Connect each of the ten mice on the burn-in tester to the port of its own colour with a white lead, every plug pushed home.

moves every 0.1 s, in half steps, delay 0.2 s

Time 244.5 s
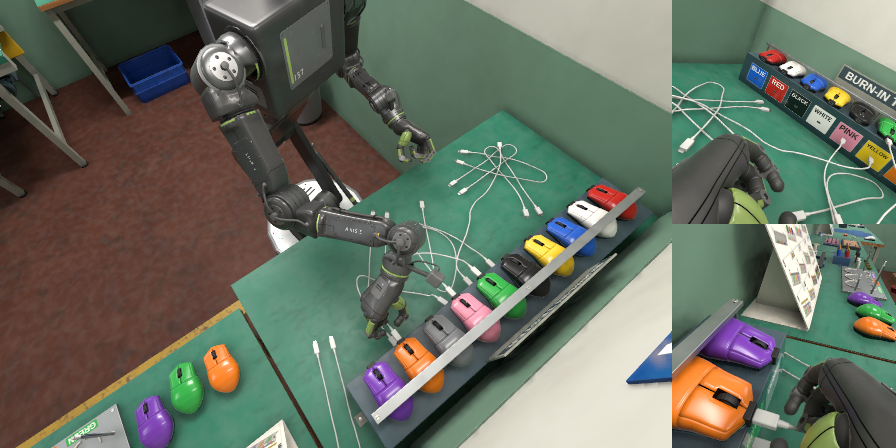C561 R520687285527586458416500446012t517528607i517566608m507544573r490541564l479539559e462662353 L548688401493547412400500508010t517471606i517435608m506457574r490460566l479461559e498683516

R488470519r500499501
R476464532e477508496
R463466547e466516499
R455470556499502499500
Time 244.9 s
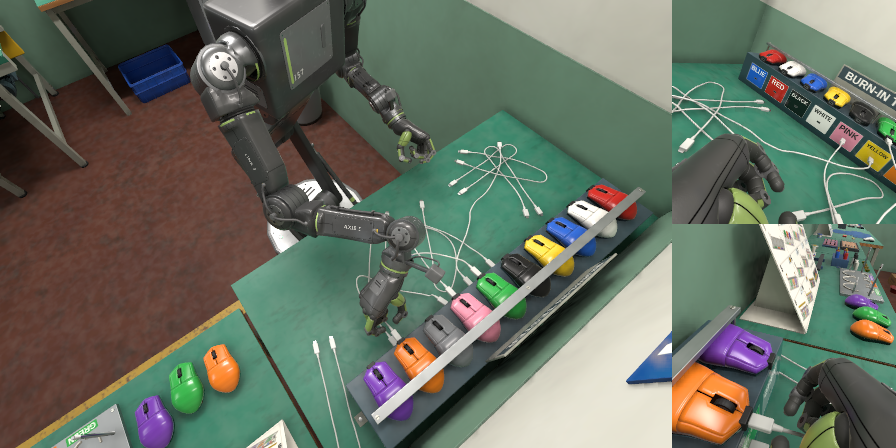C561 R519683287527586458416500446010t518530607i517565608m507544574r490541565l478539560e461662353 L548688401493547412400500508010t517471606i517435608m506457574r490460566l479461559e498683516

R445474555493506496500e471546541
R436478550487512494500e480560573
R440484540485514492500e481552569
R449488527487512494500e480534546
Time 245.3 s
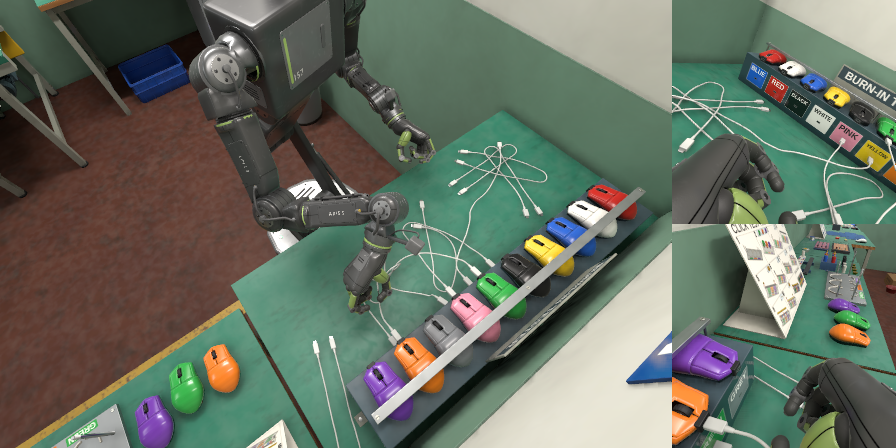C561 R510676298528585455415500448009t517530607i517565608m507544574r490540566l478539560e453669356 L548688401493547412400500508010t517471606i517435608m506457574r490460566l479461559e498683516

R471494514493508496500
R490496505
hold
hold
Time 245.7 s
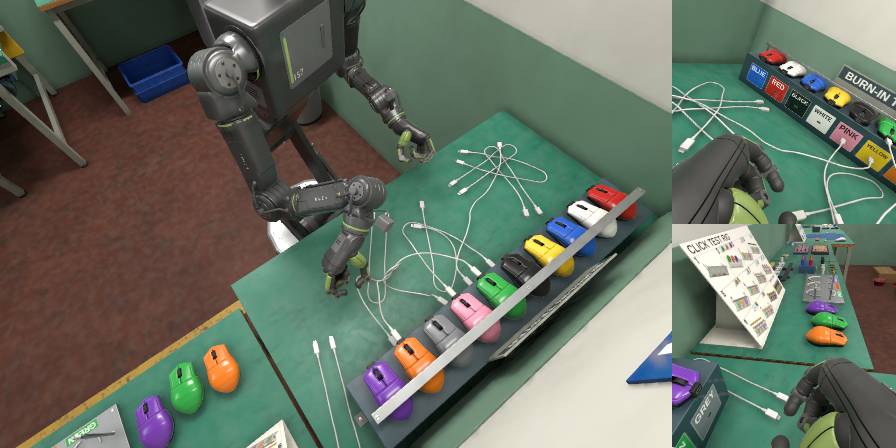C561 R500674304528579446411500454009t517530607i517565608m507544574r490540566l478539560e449677367 L548687401493547412400500508010t517471606i517435608m506457574r490460566l479461559e498683515

hold
R499498501
B502499505
B507498518
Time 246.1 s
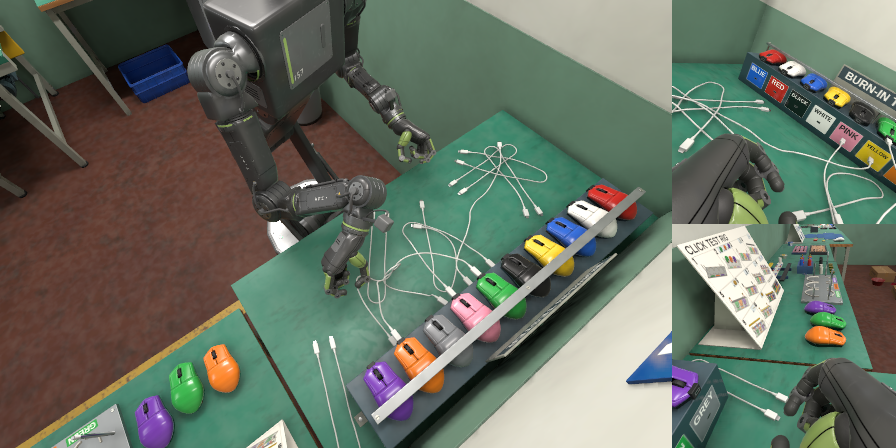C561 R500674303528579445411500455009t517530607i517565608m507544574r490540566l478539560e449677367 L548688401493547412400500508010t517471606i517435608m506457574r490460566l479461559e498683515

B515496535
B521494550
B524493558
B524494558
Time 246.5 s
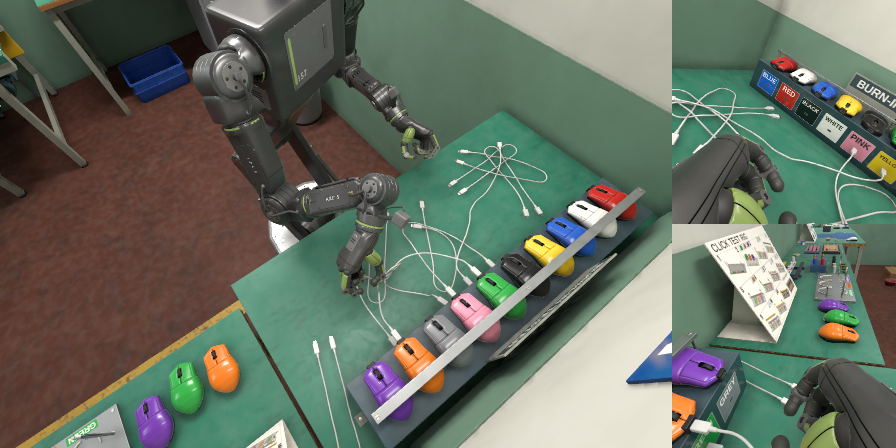C561 R512673304532579447414500448009t517530607i517565608m507544574r490540566l478539560e456677364 L553687405500546411400500500010t517471606i517435608m506457574r490460566l479461559e497683515

B522494551
B516496538
R495494506499500499500 B508498521
hold
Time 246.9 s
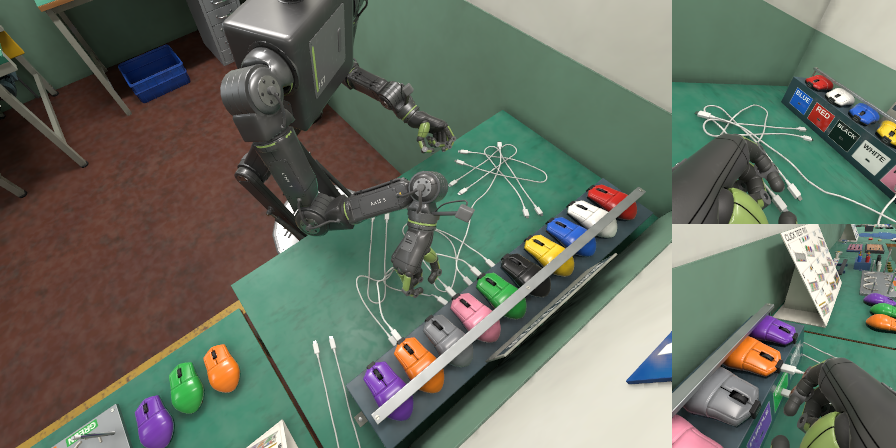C561 R543674305540579454424500435009t517530607i517565608m507544574r490540566l478539560e477677356 L567688412514547413401499484010t517471606i517435608m506457574r490460566l479461559e492683512

hold
hold
hold
hold
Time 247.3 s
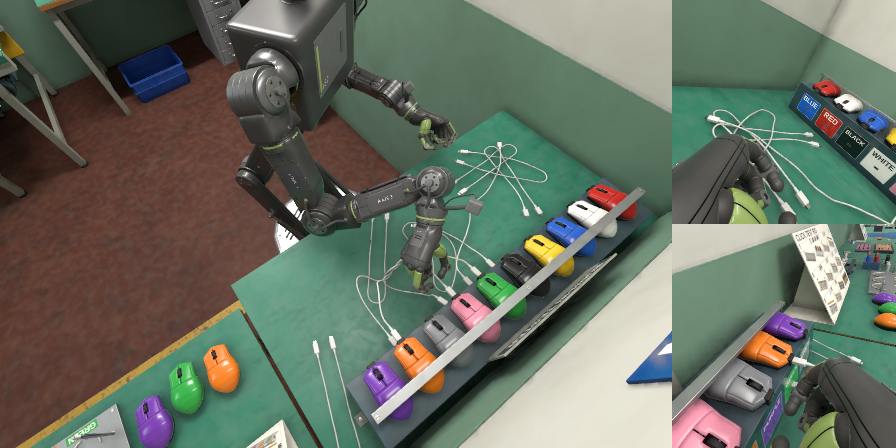C561 R546674307541579454425500433009t517530607i517565608m507544574r490540566l478539560e482677355 L568687414516547413402500482010t517471606i517435608m506457574r490460566l479461559e490682512

hold
hold
R499498501
hold
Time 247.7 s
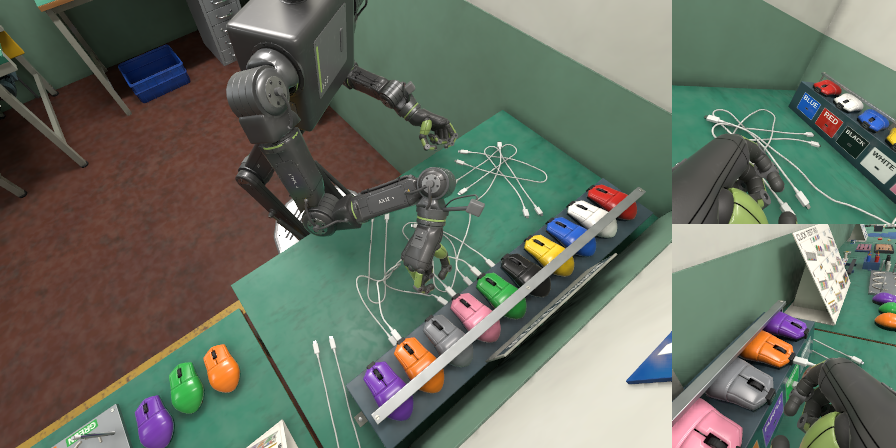C561 R547674307541579454425500433009t517530607i517565608m507544574r490540566l478539560e482677355 L568688414516547413402500482010t517471606i517435608m506457574r490460566l479461559e491683511

hold
R490510502499502499500
R478528504496504496500
R464550508493508493500
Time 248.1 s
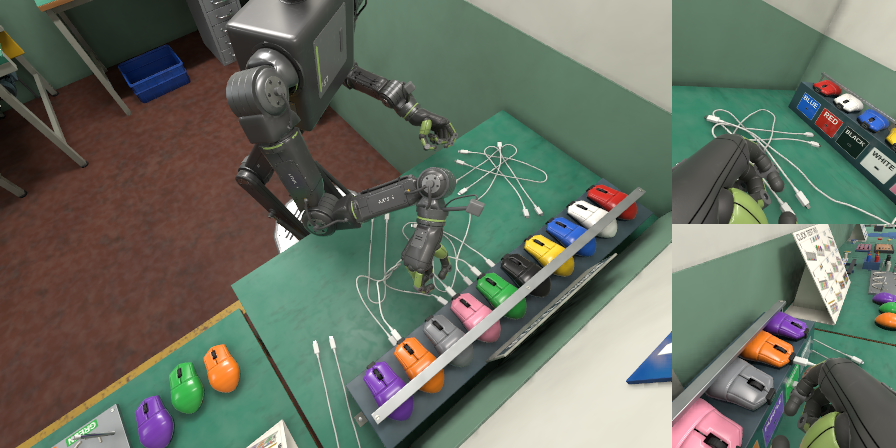C561 R547674307541579454425500434009t517530607i517565608m507544574r490540566l478539560e482677355 L568687414516547413402500482010t517471606i517435608m506457574r490460566l479461559e491683511

R454568510488510492500
R459576509488512492500e438524527
R476574508490510491500
R504558504493506493500
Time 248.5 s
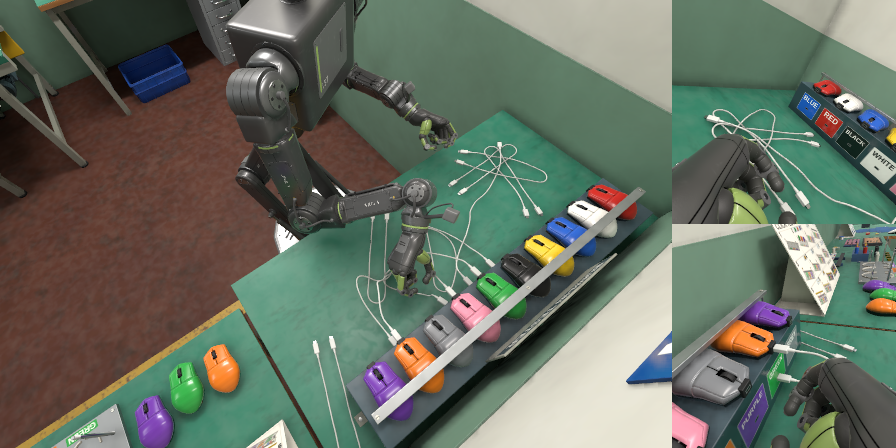C561 R539687308542573447421500438009t517530607i517565608m507544574r490540566l478539560e472682360 L568688414516547413402500482010t517471606i517435608m506457574r490460566l479461559e491683511

R533536502
R547518502
R550508504
R541504505
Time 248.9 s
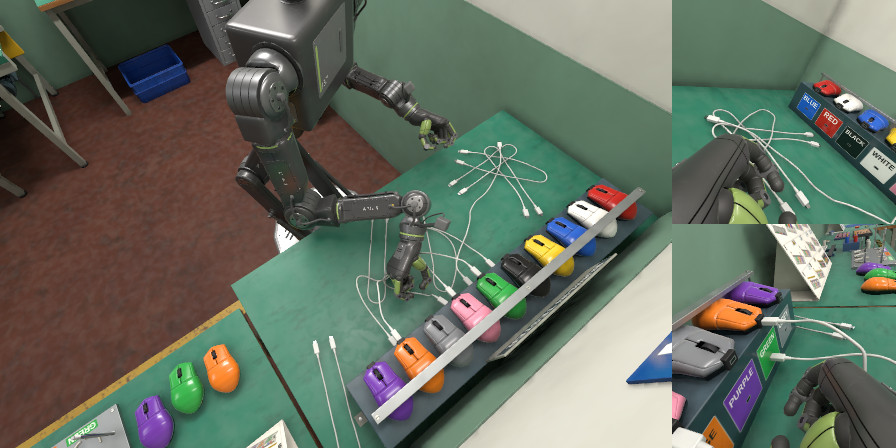C561 R542698308542569442419500441009t517530607i517565608m507544574r490540566l478539560e469684364 L568687414516547413402500482010t517471606i517435608m506457574r490460566l479461559e491683511

R530500505500500500500
R516498503
R506498503
Rt500499500
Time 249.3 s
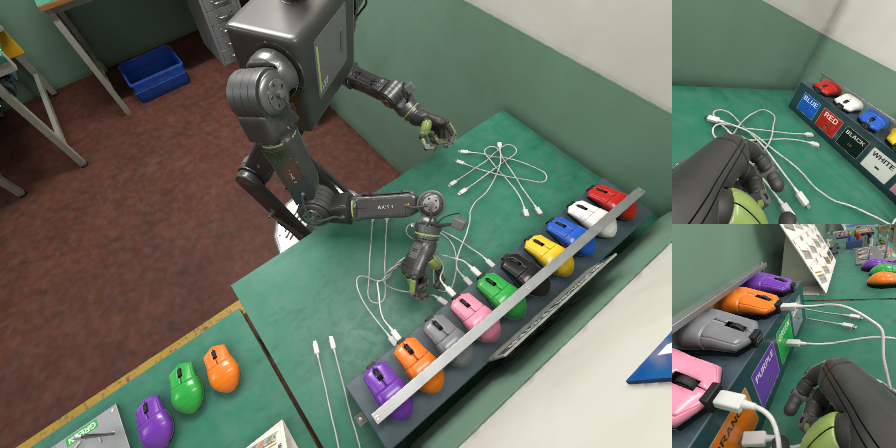C561 R550699309542569442419500442009t517530607i517565608m507544574r490540566l478539560e477682366 L568688414516547413402500482010t517471606i517435608m506457574r490460566l479461559e491683511

hold
hold
hold
R499498499
hold
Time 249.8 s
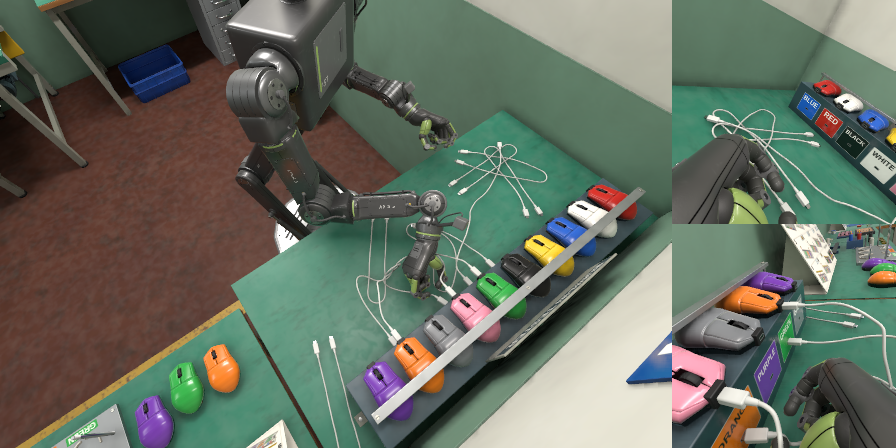C561 R551699309542570442419500441010t517529606i517565608m507544574r490540566l478539560e478682366 L568687414516547413402500482010t517471606i517435608m506457574r490460566l479461559e491683511

R499498499
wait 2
R504508496500502500500
R508518491500504500500
R509520490500506500500
R509518490
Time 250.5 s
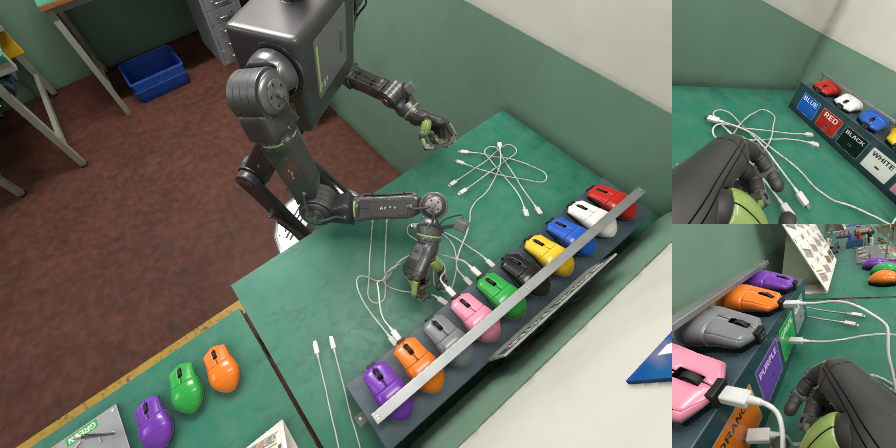C561 R551700308542570442419500442010t517529607i517565608m507544574r490540566l478539560e478682366 L568687414516547413402500482010t517471606i517435608m506457574r490460566l479461559e491683511

R505510494500502500500
Rt500501500
hold
hold
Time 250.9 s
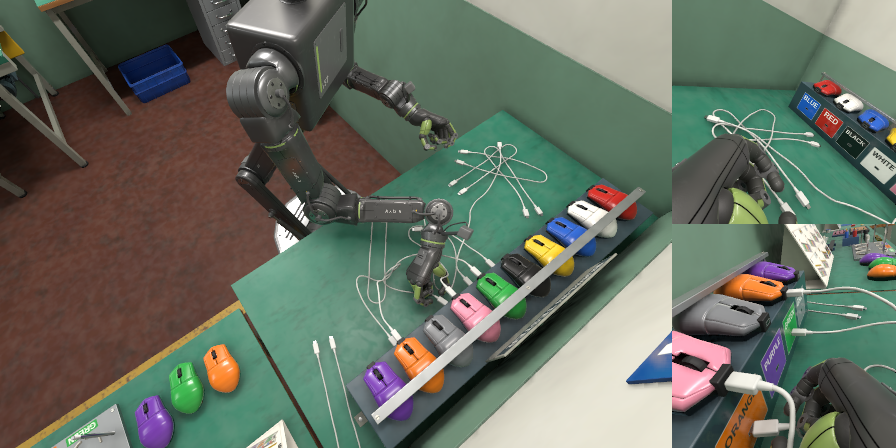C561 R553704306540570440417500444010t517529607i517565608m507544574r490540566l478539560e481681366 L568688414516547413402500482010t517471606i517435608m506457574r490460566l479461559e491683511

Rt500502499i500498499
Rt500506497i501494497m500500497r500501498l501500498
Rt500504500i501495500m499500500r500500501l501500500
Ri500496501r500500501
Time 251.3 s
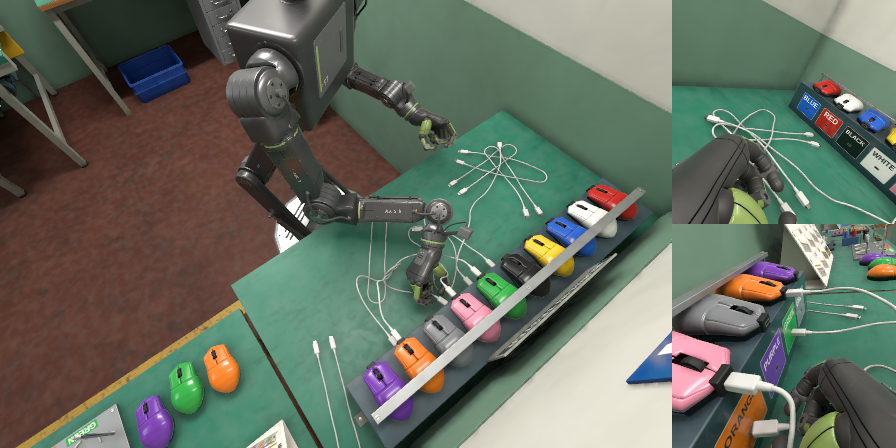C561 R553704306540570440417500444008t518531606i518564607m507544574r490540566l478539560e481681366 L568688414516547413402500482010t517471606i517435608m506457574r490460566l479461559e491683511

R499498499t500497502i500497502l500500501
Rt500496500i500496500m500500501
Ri501495500
Ri501495500
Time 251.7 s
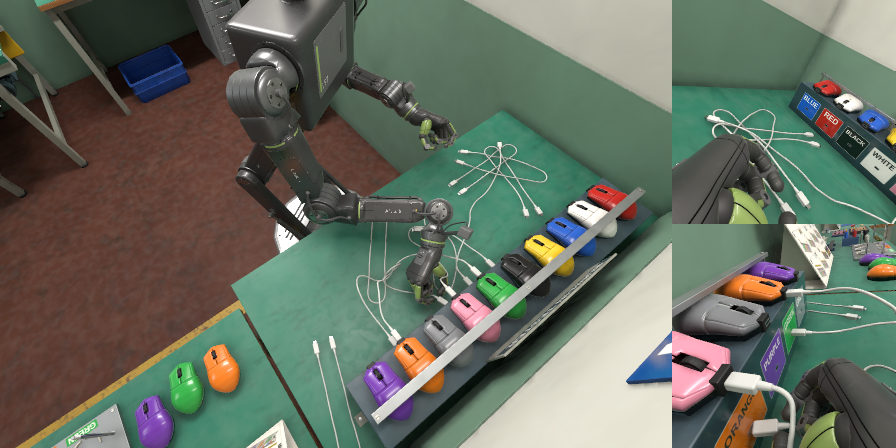C561 R553704306540570440417500444004t517532607i518559608m506543574r490540566l479539560e481681366 L568688414516547413402500482010t517471606i517435608m506457574r490460566l479461559e491683511

Ri500495500
Ri500495499
Rt501504499i501496497m500500499r500500499l500500499
Rt501511496i502490493m500500497r500500497l500500498
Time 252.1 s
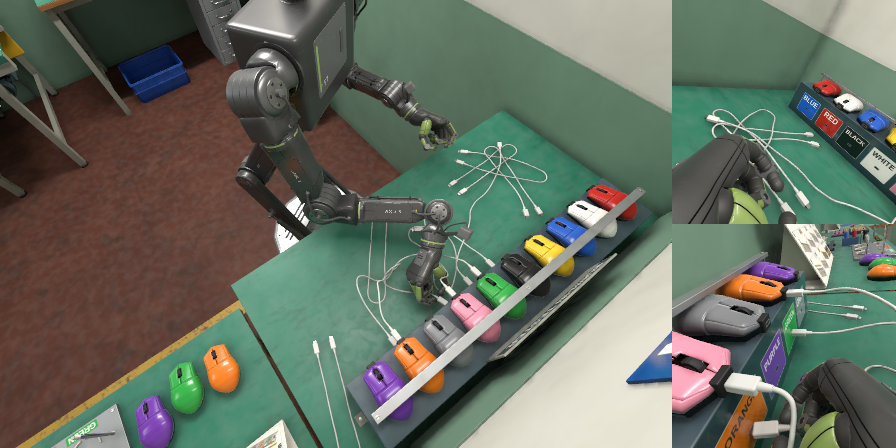C561 R553704306540570440417500444004t517530606i519554609m506543574r490540566l479539560e481681366 L568687414516547413402500482010t517471606i517435608m506457574r490460566l479461559e491683511

Rt502517493i503486490l501500497
R501498501t502517491i503483488m500500497r500500497
R504498501t501517491i502481487m500500497r500500497l501501497
R506498505t502517490m500500497r500500497
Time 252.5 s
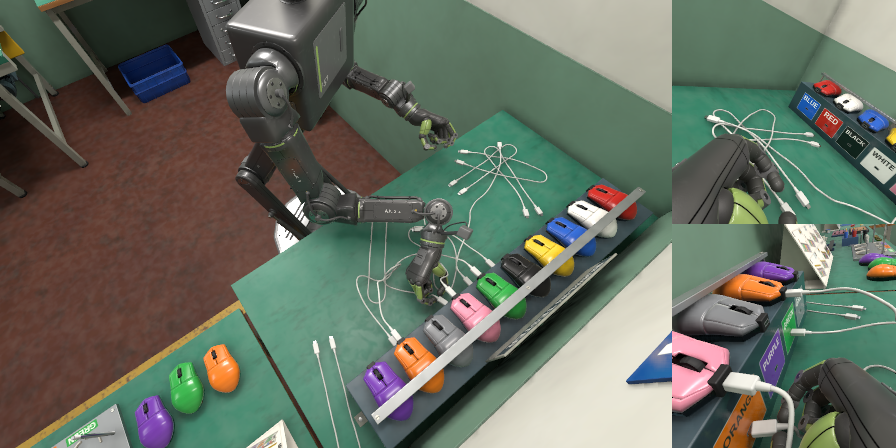C561 R553704307540570440417500444001t518533607i520555609m506543572r490540564l479539557e481681366 L568687414516547413402500482010t517471606i517435608m506457574r490460566l479461559e491683511

R507498507i504480486m500500497r500500497l500500498e505496497
R510498509t502517490m500500497r500500497l500500498
R514496502500502500500
R517496496499504499500m500500497r500501497l500501498
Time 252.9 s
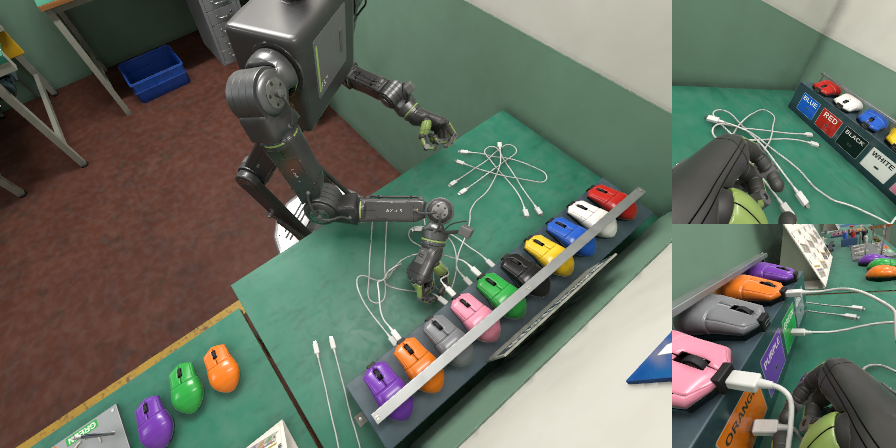C561 R553704307539570440417500445001t518534607i519555610m506543568r490540560l479540555e482680366 L568687414516547413402500482010t517471606i517435608m506457574r490460566l479461559e491683511

R519496490499504499500
R518498486
R515496486501502499500m500501498r500501499l500501499
R515496486500500497500
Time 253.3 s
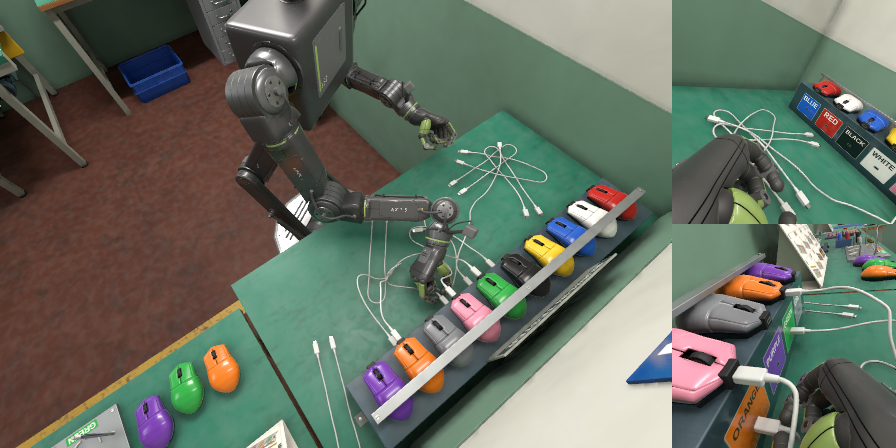C561 R555704307537570439415499447001t517534607i519556610m506543565r490541557l479540552e485679366 L568687415516547413402500482010t517471606i517435608m506457574r490460566l479461559e491682511

R511498491499498499500
R505498497499494499500m500501499r499501499l500501499
R505498497
R505498497
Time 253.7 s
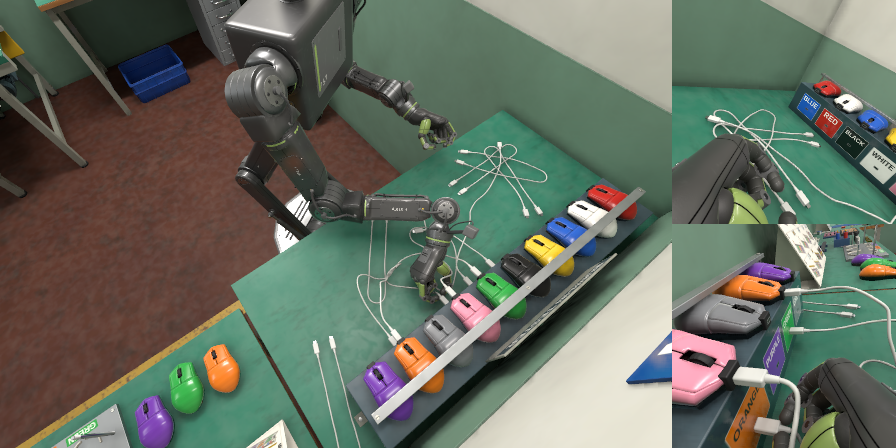C561 R555703307538570439415500447001t517534607i519555610m506544563r490541557l478541552e485679366 L568687415516547413402500482010t517471606i517435608m506457574r490460566l479461559e491682512

hold
hold
R503498500
R499498501r500501500
Rt502513492i503486490m500499503r500500502l500499501
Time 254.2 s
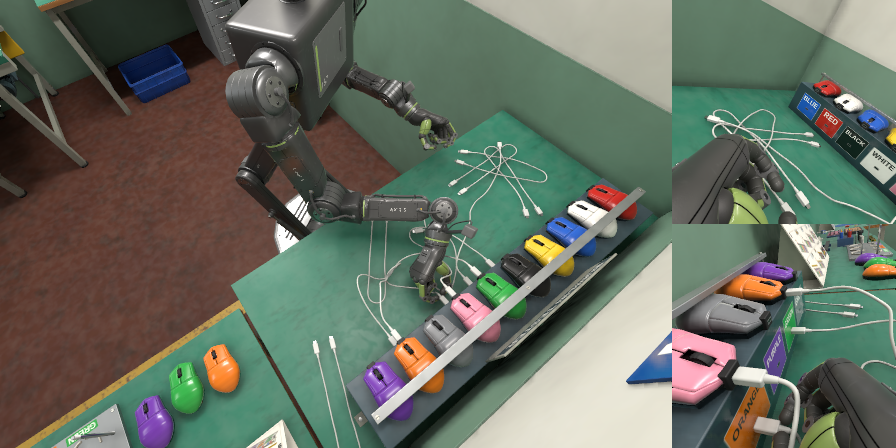C561 R555703307539569439416500446002t517533607i519555610m506545563r490542556l478542551e484679366 L568687414516547413402500482010t517471606i517435608m506457574r490460566l479461559e491682511

Rt500504497i500499496m500498507r500499506l501498505
Rt500497500i499508498m500499507r501497506
Rt500495499i499510498r500499507
Rt500494500i499510500m500500502l500500502
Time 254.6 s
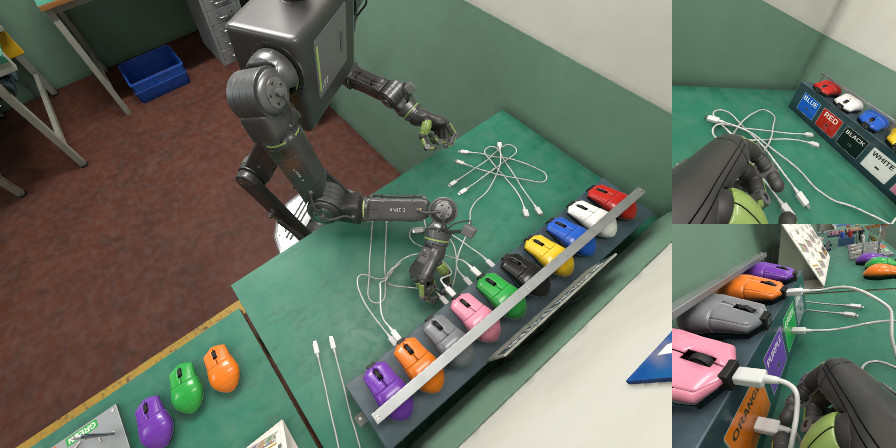C561 R555703307539569439416500446001t517534607i518556609m506543567r490541560l478541554e484680366 L568688414516547413402500482010t517471606i517435608m506457574r490460566l479461559e491682511

Ri499504500m500500502r500501503l500500502
Rt500497500m500500504r500500502
R497496503i500499500m500500504l500500502
R495490506t500499500m500500502
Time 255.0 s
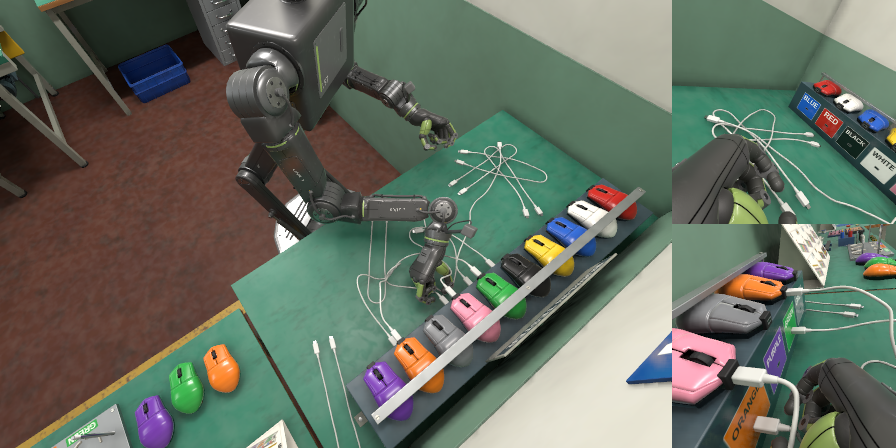C561 R555703307539569440416500446011t517528606i517566608m506543571r490541565l478540557e484680366 L568688414516547413402500482010t517471606i517435608m506457574r490460566l479461559e491682511

R489480509t500501500m500500501
R471470509503500503500t500502500l501499501
R448464507506500505500
R433462509509500505500e456512490
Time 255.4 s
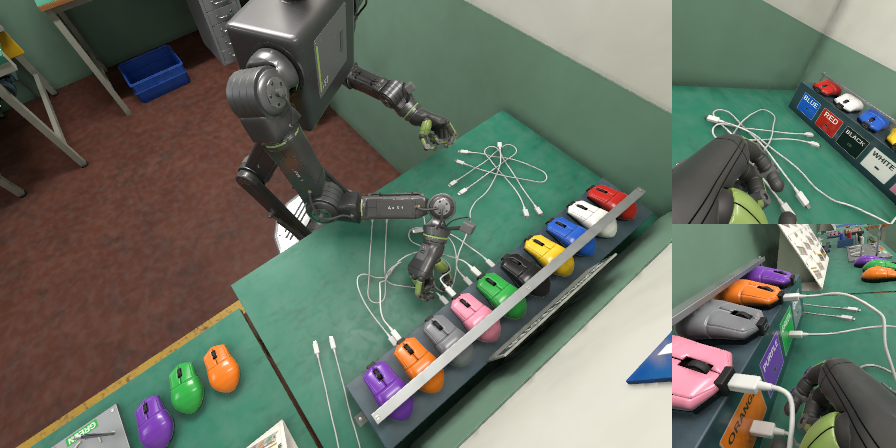C561 R553701309539570440416500446012t517527606i517565608m506543574r490540566l478540559e483680366 L568688414516547413402500482010t517471606i517435608m506457574r490460566l479461559e491682511

R429458514512500508500t500501500e457510488
R435448528518500510500e479508508
R446440540519500512500e509510559
R457446539516502512500e530508586
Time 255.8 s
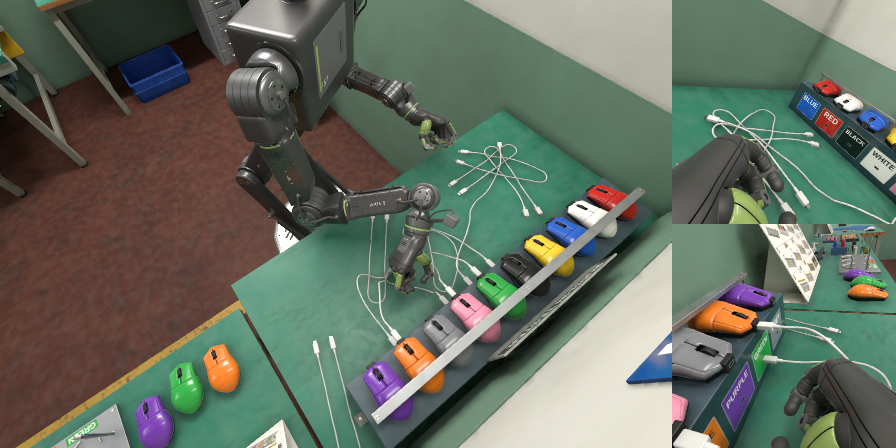C561 R538692312535576446416500445010t517529606i517565608m506543574r490540566l479539559e474683365 L568687414516547413402500482010t517471606i517435608m506457574r490460566l479461559e491683511

R468460533513502509500e535502577
R484478518507502507500e522498544
R493492505
hold
